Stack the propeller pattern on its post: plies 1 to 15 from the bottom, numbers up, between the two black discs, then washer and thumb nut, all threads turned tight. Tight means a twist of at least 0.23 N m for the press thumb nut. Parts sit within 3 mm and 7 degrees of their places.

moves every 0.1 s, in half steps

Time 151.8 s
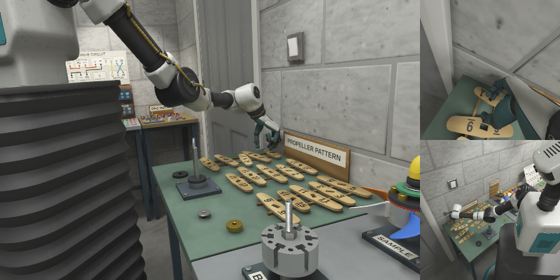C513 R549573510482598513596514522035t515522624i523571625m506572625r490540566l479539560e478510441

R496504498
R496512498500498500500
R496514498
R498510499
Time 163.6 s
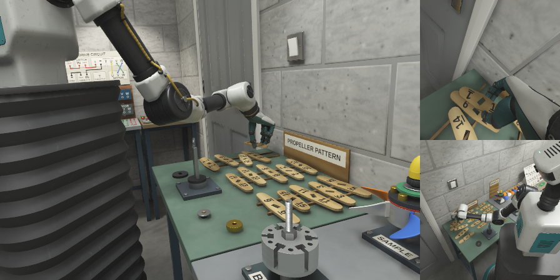C513 R543568503496600506580500560028t515524624i523568626m507567625r490541557l479541552e473519424

R483486489500458500500
R490490492500458500500
R492492494500458500500r500502499
R493492495500460500500
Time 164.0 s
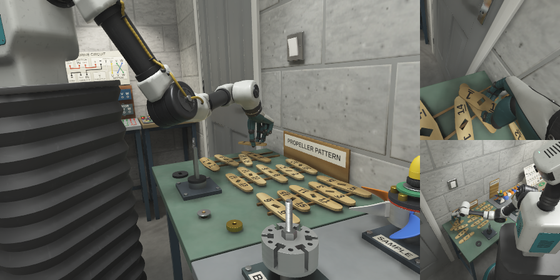C513 R541567501495600504563500578028t515524624i524568626m507567625r490542556l478542551e477519418

R491494496500460500500
R492494494500458500500
R490494494500458500500
R489492491500458500500
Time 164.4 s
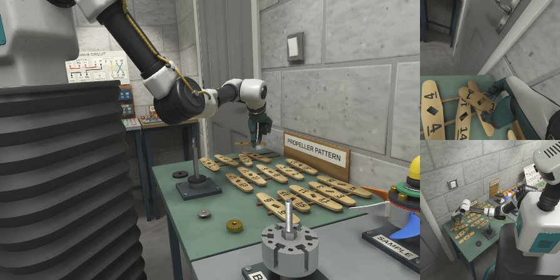C513 R539567500494600502539500592028t515524624i524568626m507567625r490543556l478542551e482517416

R481492488500460500500
R476492484500460500500
R474496480500466500500
R475496481500474500500
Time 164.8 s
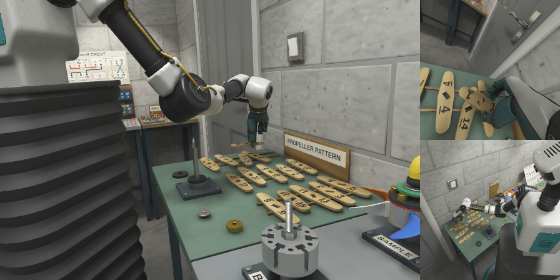C513 R536566498494600501513500599028t515524624i524568626m507567625r490543556l478542551e485515413

R483496489500486500500
hold
Rt504520495
hold
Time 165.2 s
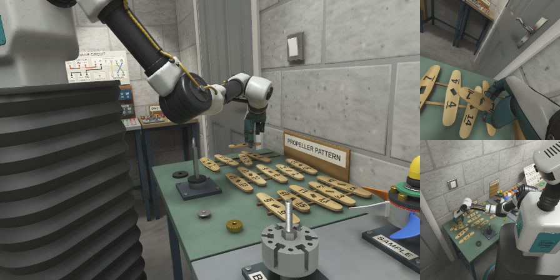C513 R534566496494600500504500600028t515524624i524568626m507567625r490543556l478542551e486515412

hold
B497499500
B487495500
B474491501
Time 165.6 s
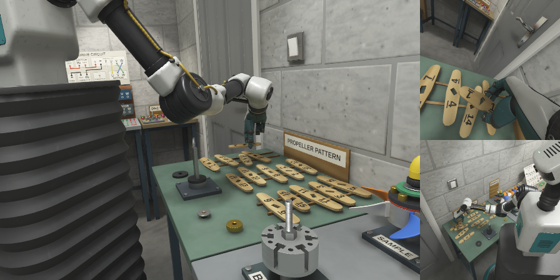C513 R534566495494600499504501600029t516524624i524568626m507566625r490543556l478542551e486515410

R495494491502498501500 B463487502
B458485502
R496494494 B459485501
Rt501521494m499493498 B466488501
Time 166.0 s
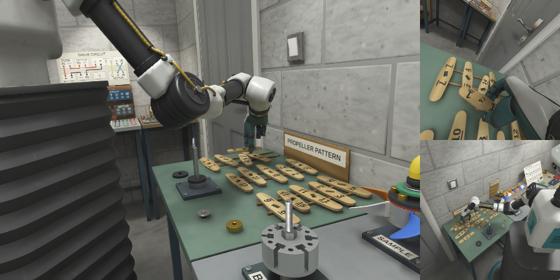C513 R531565476493600501503500600029t516524624i524568626m507566625r490543556l478542551e484515392

B479493501
hold
hold
hold
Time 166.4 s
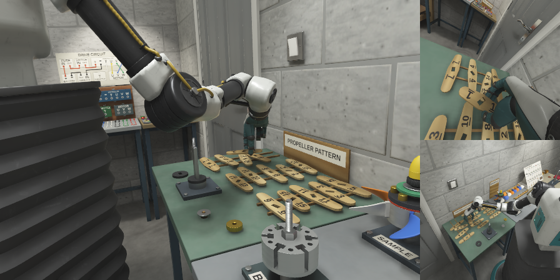C513 R530565472493600501503500600028t515524624i524568626m506567625r490543556l478542551e483515389

hold
hold
hold
hold
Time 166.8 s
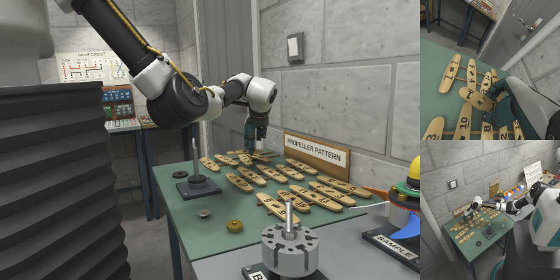C513 R531566473493600500503500600028t515524624i524568626m506567625r490543556l478542551e484515388

hold
hold
hold
hold
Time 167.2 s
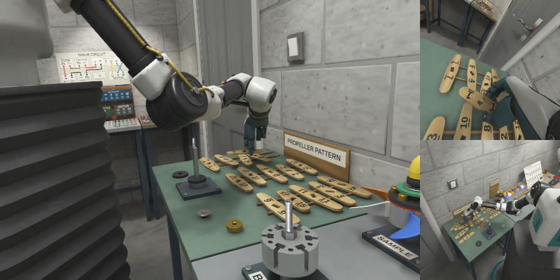C513 R531566473493600500503500600028t515524624i524568626m506567625r490543556l478542551e483515388

R484484487500494500500
R468468474500484500500
R450448459500474500500
R442436452500466500500
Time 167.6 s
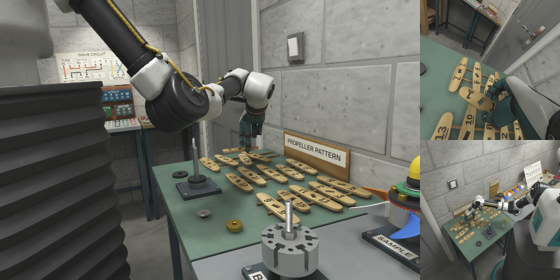C513 R526561469493600500494500600028t515524624i524568626m506567625r490543556l478542551e484515382

R437428450500462500500
R434424451499458502500
R433424453499458502500
R431426452499460502500t504520495
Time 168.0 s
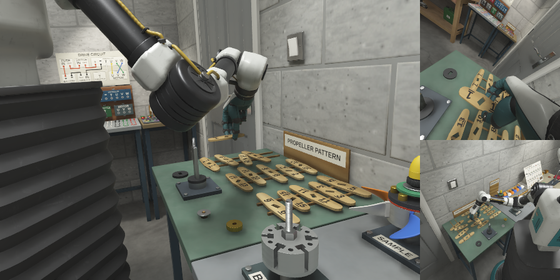C513 R514547459494600498468500595028t515524624i524568626m506567625r490543556l478542551e490510368

R426432449499460502500
R421442445498460504500
R420466443498460504500
R423490446498460504500
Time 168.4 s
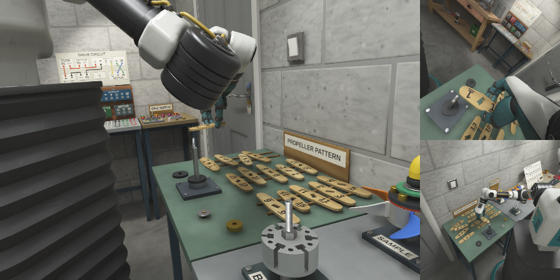C513 R500537448494600496444500583028t516524624i524568626m506566625r490543556l478542551e498499356

R436512456501466503500
R455522468501476503500
R475518483499486502500
R489508495t501520495
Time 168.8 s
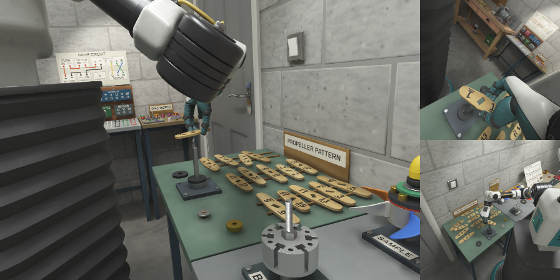C513 R490540441494600495430499572028t516524624i524568626m506566625r490543556l478542551e497498351

hold
hold
hold
hold
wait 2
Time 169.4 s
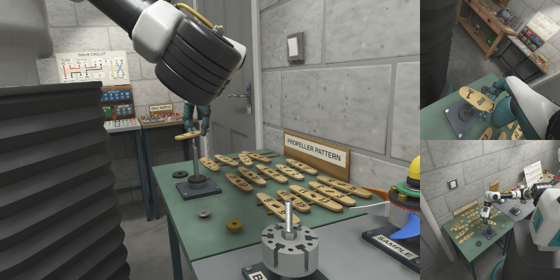C513 R490541441494600495430499571028t515524624i524568626m506567625r490543556l478542551e497498351

hold
R498500504
hold
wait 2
R497502501501498498500
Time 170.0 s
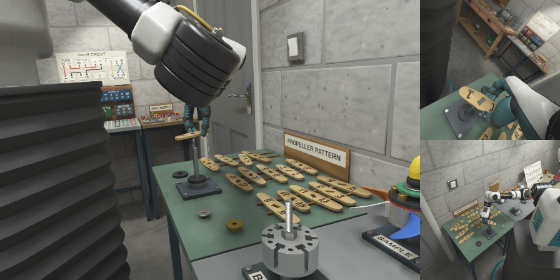C513 R490541441494600495430499571028t515524624i524568626m506567625r490543556l478542551e496499351

R497508503499498497500
R497512503499498497500
R497514503
R499522502
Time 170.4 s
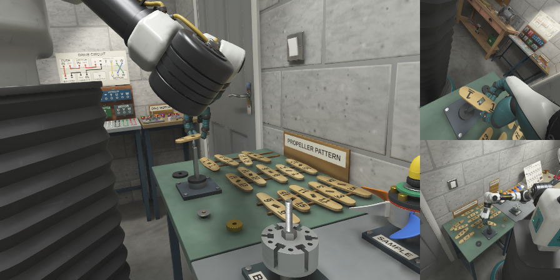C513 R490543442495600494429500571028t515524624i524568626m506567625r490543556l478542551e494502352

R497532501
R499530502
R497524501
R499518502
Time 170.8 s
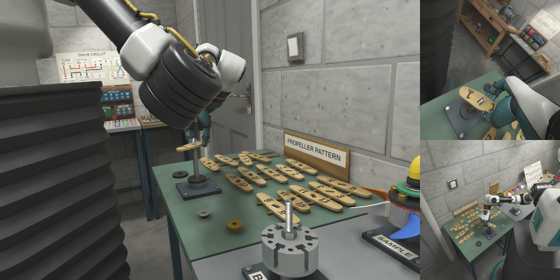C513 R490549441495600494429500571028t515524624i524568626m506567625r490543556l478542551e489507354

R497520501
R497526501
R497534501
R497544501
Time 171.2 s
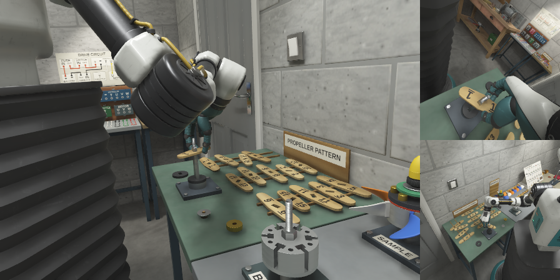C513 R490554441495600494429500571028t515524624i524568626m506567625r490543556l478542551e486510355

R499550502
R499554502
R499554502
R497548501
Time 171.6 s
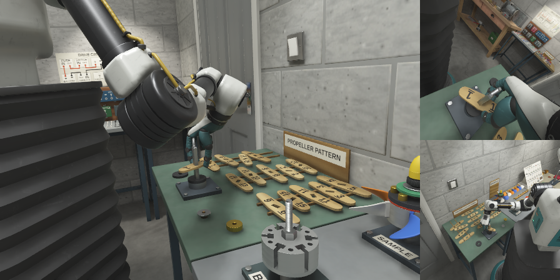C513 R490565441495600494429500571028t515524624i524568626m506567625r490543556l478542551e479515357

R497540503
R499524502
R499512502t502516496i499491497m500495498
Rt501505499i499497499m500498499
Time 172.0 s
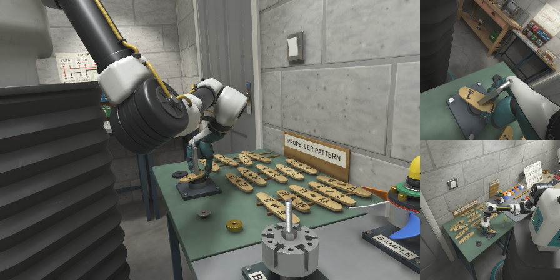C513 R490571441495600494429501571029t515524624i524568626m506567625r490543556l478542551e476518359

Rt500499500i500501500m500501500
R497498501t500497500i500504500m500503500
Rt500496500i500505500m500505500
Rt500494500i500508500m500508500r500498504l500499501
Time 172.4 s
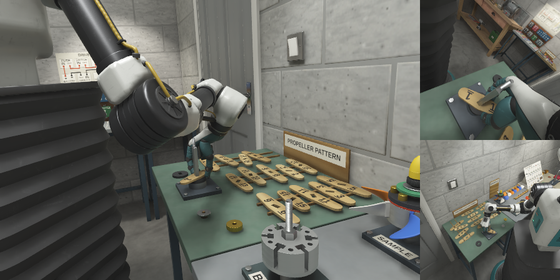C513 R490571441495600494429500571035t515520625i524571625m506570625r490543556l478542551e476518359

Rt500497500i500505500m500506500r500499503l500498505
Rt500499500i500502500r500498507l500499504
R501494503500504500500r500500504l500499503
R505486504500512500500t500501500i500499500r500500504l501500502
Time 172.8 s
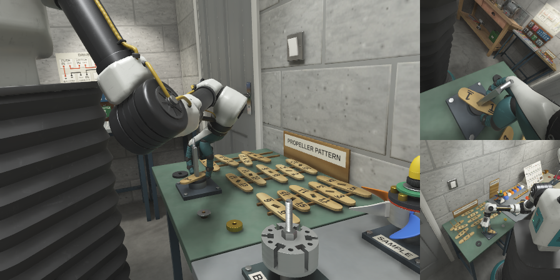C513 R490571442495600494430500571043t515517625i524576625m506575625r490541562l478540555e476518359

R513478510501522498500t500502500i500499500m500499500r500500502
R524472514501532498500i500499500r500500502l500500502
R535472519501540498500r500500502l500500502
R544474520501542498500r500500502
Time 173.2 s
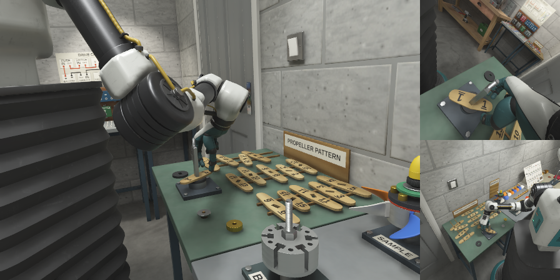C513 R495567444495600496445501583041t515519625i524575625m506575625r490541565l478540558e479515356

R550478521501544498500r500499501
R554480521501544498500r500499501l501500501
R556484517501544498500
R558486516501542498500
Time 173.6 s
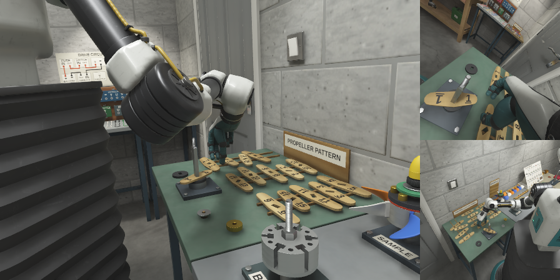C513 R504563447495600498468501595041t515519625i524575625m506575625r490540566l479540559e483512355

R560492512501542498500
R560494512502544496500
R560498508500544496500
R558500507499544497500
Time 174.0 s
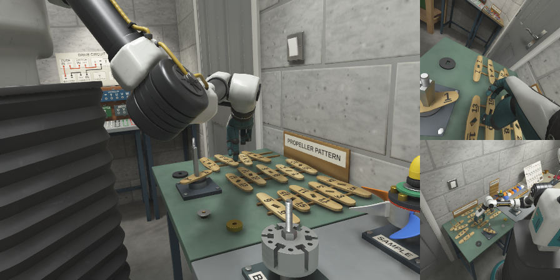C513 R517562450496600500500500600041t515519625i524575625m506575625r490540566l479540559e484511355

R559504505499542497500
R558504507501542498500
R557508504499544497500
R555508503499544497500
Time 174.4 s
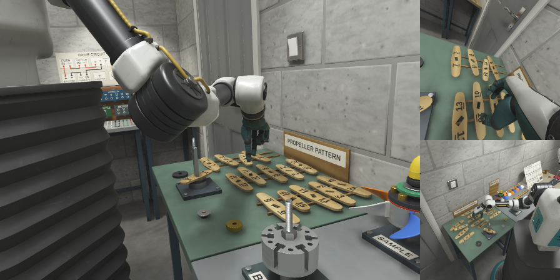C513 R529564451496600501529500596041t515519625i524575625m506575625r490540566l479540559e484513359

R554510501499544497500
R552512500499542497500
R552514500499544497500
R552514500499544497500
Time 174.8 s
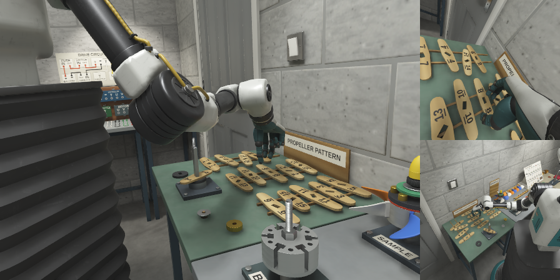C513 R540566451497600501555501583041t515519625i524575625m506575625r490540566l479540559e482515364

R552516500499544497500
R550516499497542497500
R548518499497542497500
R546518498499544497500
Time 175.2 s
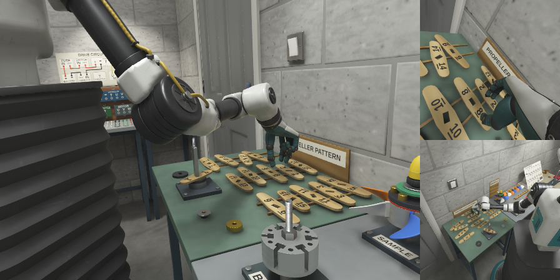C513 R550570451499600500577501564041t515519625i524575625m506575625r490540566l479540559e481517373

R545520497499544497500
R542520498499544497500
R535518499498540499500
R523514501498532499500
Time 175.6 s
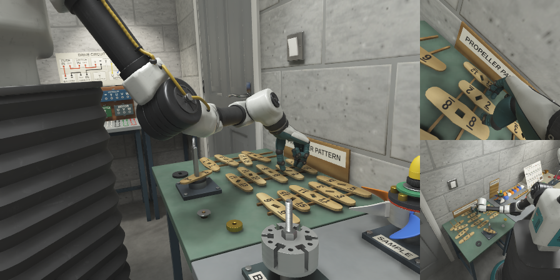C513 R558574450499600501591500542041t515519625i524575625m506575625r490540566l479540559e480518382

R513506501498522499500
R504502500
R501498498499504497500
hold
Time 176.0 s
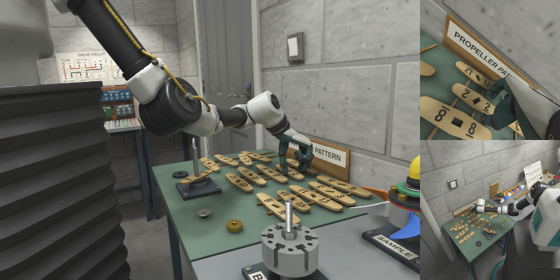C513 R561576450500600500595500530041t515519625i524575625m506575625r490540566l479540559e480518386

hold
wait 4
R496494498
hold
hold
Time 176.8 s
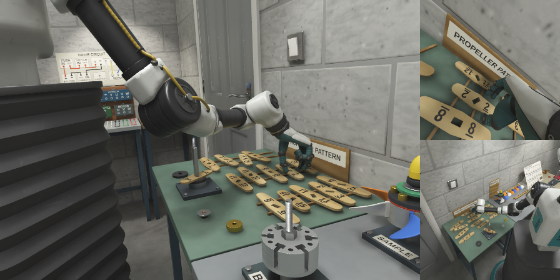C513 R561576450500600499595500530041t515519625i524575625m506575625r490540566l479540559e480518386

hold
R498502499
R498508499502500501500
R496512498
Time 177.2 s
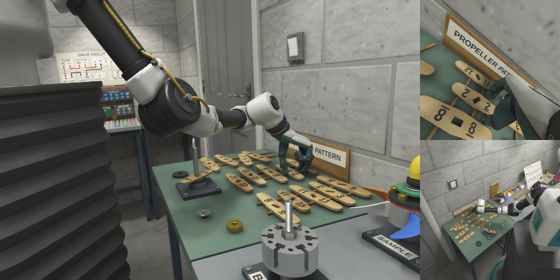C513 R561577450500600500595500530041t515519625i524575625m506575625r490540566l479540559e480518386

R496512498
R498510499
R498506499t500505500i500495500m500495500
R498502499
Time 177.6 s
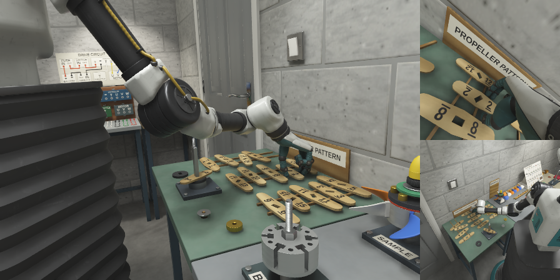C513 R561579450500600500595500530039t515520625i524574625m506574625r490540566l479540559e479518387

Rt500505500i500495500m500495500
R497498501t500505500i500495500m500495500
Rt501500500i500499500m500495500
Rm500498500
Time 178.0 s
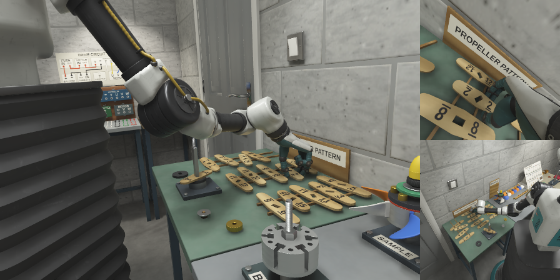C513 R560580450500600500595500530030t515523625i524569626m506568626r490540566l479540559e479518387

Rt501509498i499496499m500498499r500500499
Rt501518496i499492498m500495498r500500497l500500497
R496490498500496500500t501523493i499489497m500492496
R494480500500490500500t501521494r500500497
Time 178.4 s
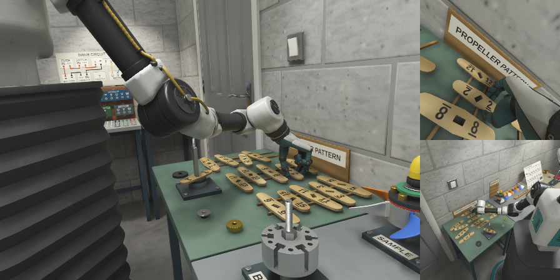C513 R560579450500600500595500531027t515526624i524569625m506568625r490540564l479540557e479518387

R487466499498480499500i499488497m500490496r500500497l501500498
R478456500498468499500r500500497l501501498
R470450500500460500500m499490497r500500497l500501498
R464448498500456500500
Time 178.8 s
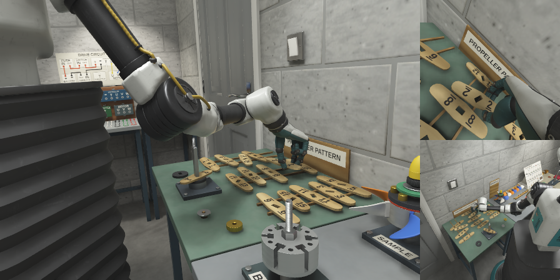C513 R557572450500600500588500548027t514526624i525568625m507567625r490540561l479540555e481518379

R461450499500456500500t503520494i498489497r500501497l500500498
R460450498500456500500
R459452500500456500500
R457454499500456500500r499501498l500501498
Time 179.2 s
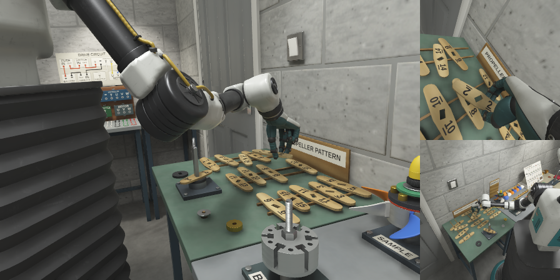C513 R549562450501600499568500574027t515526624i524569625m506567625r490541558l479540553e484515368

R457456499500456500500
R457456499499456502500
R457458499499456502500r500502499
R454460500499458502500
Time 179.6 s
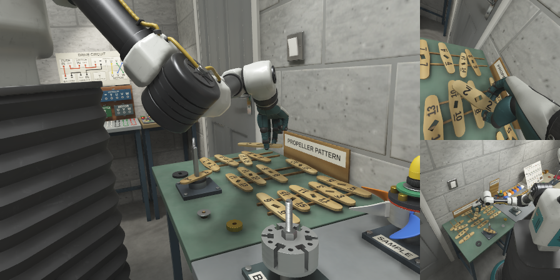C513 R541555449501600499543500590027t515526624i524569625m506567625r490542556l478542551e489509359

R452460500500456500500
R451460499502456501500
R451462499502456501500
R449462498500456500500
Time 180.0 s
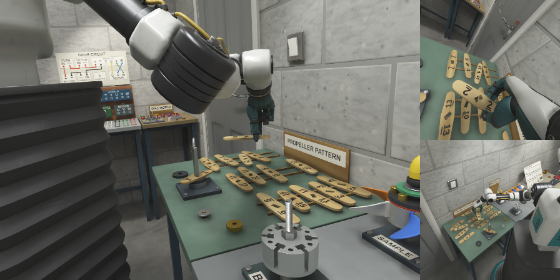C513 R532549449502600500518500598027t515526624i524569625m506567625r490543556l478542551e495501352

R449464498500458500500
R444464498499456502500
R442468498499456502500
R441468497500456500500
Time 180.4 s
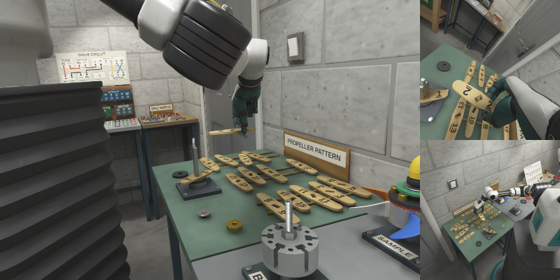C513 R522542448502600500489500599027t515526624i524569625m506567625r490543556l478542551e500493349

R439472496500456500500
R437476495500456500500
R435480495500456500500
R436484493500456500500
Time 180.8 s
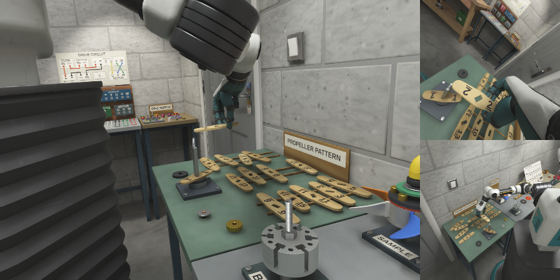C513 R509538447502600501457500590027t515526624i524569625m506567625r490543556l478542551e503488348

R437492491500456500500
R438498492499458502500
R440504492499458502500
R445510492500456500500
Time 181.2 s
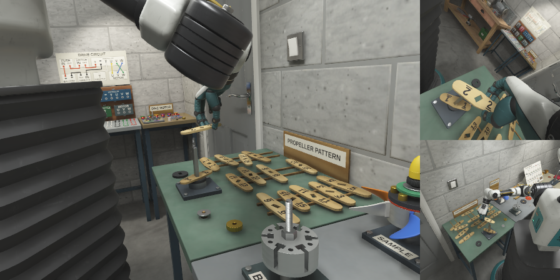C513 R499538445502600501436500577027t515526624i524569625m506567625r490543556l478542551e501493350

R452514491500460500500
R462512493500466500500
R476508496500478500500
R487504499
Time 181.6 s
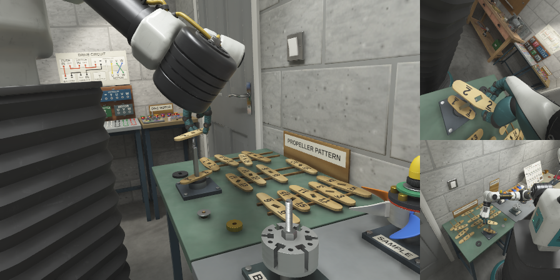C513 R491540443502600502419500559027t515526624i524569625m506567625r490543556l478542551e495501353

Rt501520494
R497498501499500502500
R497498501
hold
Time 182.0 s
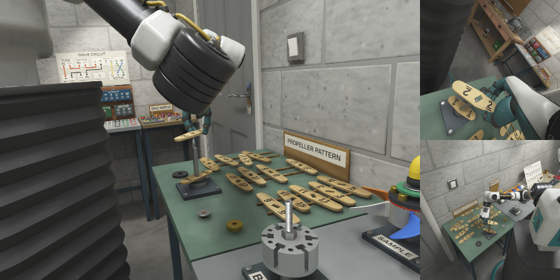C513 R491541443501600502419499559027t514526624i524568625m506567625r490543556l478542551e495502354

hold
hold
hold
R499498502
hold
R498498504
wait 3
R499504502
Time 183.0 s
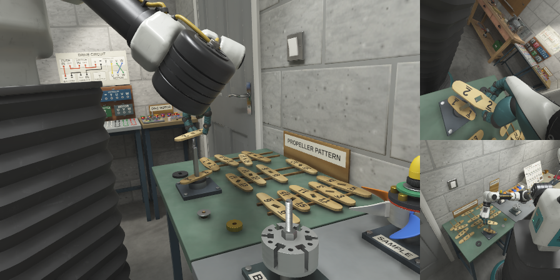C513 R491541443501600502419499559027t514526624i524568625m506567625r490543556l478542551e495502354

R499510502497502501500
R499514502
R499514502
R497522501
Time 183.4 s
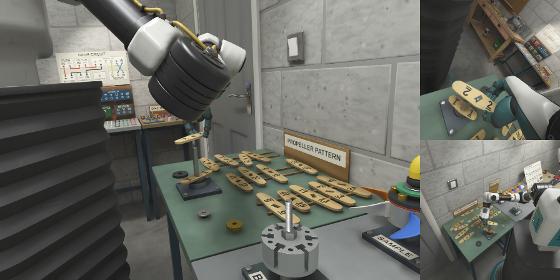C513 R491543443500600501420500560027t514526624i524568625m506567625r490543556l478542551e493504355

R497532501
R497532501
R497524501
R497518501
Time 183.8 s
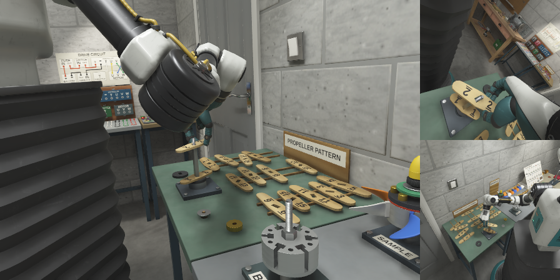C513 R491549443500600501420500560027t514526624i524568625m506567625r490543556l478542551e489508356

R497520501
R497532501
R497544501
R497558501t503520494
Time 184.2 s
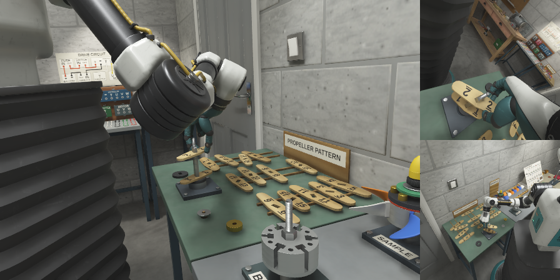C513 R491554443500600501420500560027t514526624i524568625m506567625r490543556l478542551e484512357

R499564502
R499562502
R497554501
R497534501
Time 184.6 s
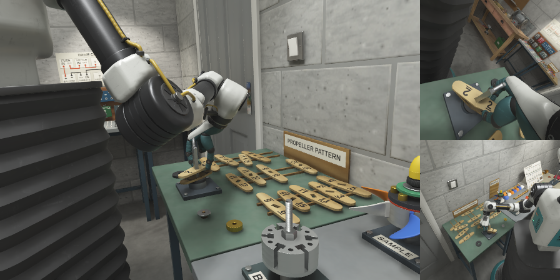C513 R491568443500600501420500560027t514526624i524568625m506567625r490543556l478542551e477517361

R497516501t502515496i499492498m500493497
Rt501505499i500497499m500498499
Rt500499500i500501500m500501500
Rt500497500i500504500m500503500
